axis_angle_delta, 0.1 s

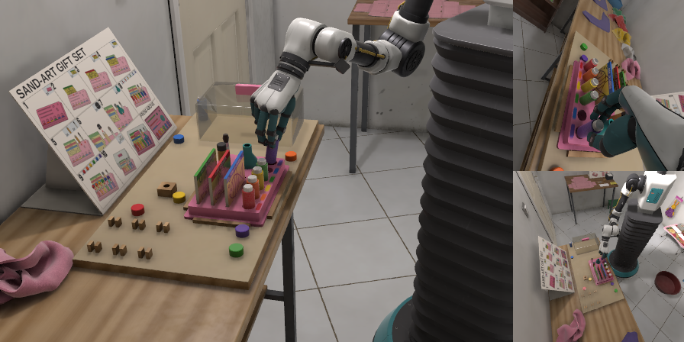R 456 -302 941, 9 -13 -99, 98 18 7, 17, tips 15 30 124, 24 62 125, 7 62 125, -10 43 56, -22 42 51. Base. Camera 1328 567 1541, -60 -64 -48, -71 70 -5

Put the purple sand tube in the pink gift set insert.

position: 0.0 0.0 -0.2; rotation: 0.22 -0.97 -0.05 0.4; gripper: 0.3; thumb: 0.1 1.1 -0.3; index: -0.1 -0.6 -0.2; middle: 0.0 -0.6 -0.2; ring: 0.0 0.0 0.0; little: 0.0 0.0 0.0
